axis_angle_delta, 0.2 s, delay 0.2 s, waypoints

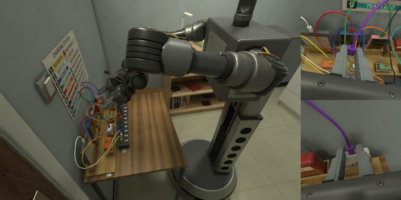R 789 -142 129, 86 14 -50, 16 -99 0, 21. L 635 159 268, 79 10 -60, 4 -99 -11, 15. Base. Camera 405 686 728, 4 -77 -63, -100 -2 -4

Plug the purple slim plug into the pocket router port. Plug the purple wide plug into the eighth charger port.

right position: -1.1 -0.3 0.9; rotation: 0.26 -0.95 0.14 0.6; gripper: 1.8
left position: -0.1 0.0 0.0; rotation: 0.61 0.68 -0.41 0.5; gripper: 0.0
base: 0.0 0.0 0.0
